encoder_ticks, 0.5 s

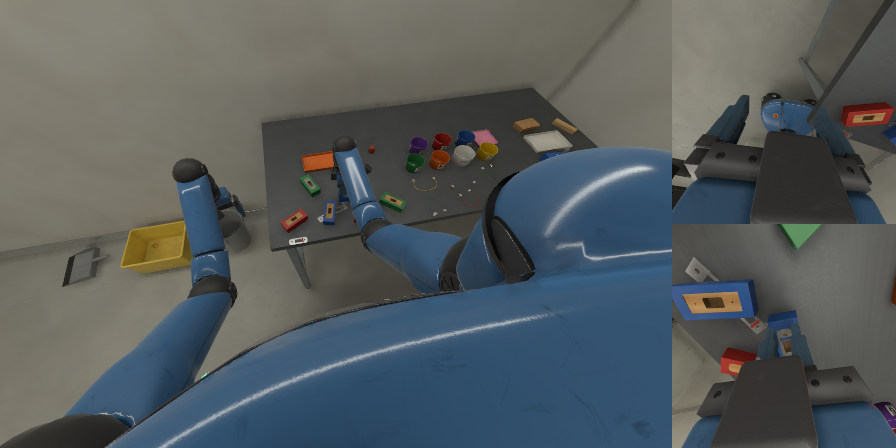R joints 7 29 74 0 -103 -77, 603 -277 57, 0 0 -100, 94 -35 0, 21. L joints -6 32 82 0 -114 6, 604 160 124, 0 0 -100, 0 -100 0, 94. Torso joints 730. Camera 91 -26 788, 45 -19 -87, -40 -92 0
2124,2377,2890,2047,877,1177,21,1979,2407,2981,2048,755,2117,94,730

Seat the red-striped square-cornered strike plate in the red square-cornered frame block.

2165,2364,2902,2047,876,1129,55,1979,2407,2981,2048,756,2117,94,730
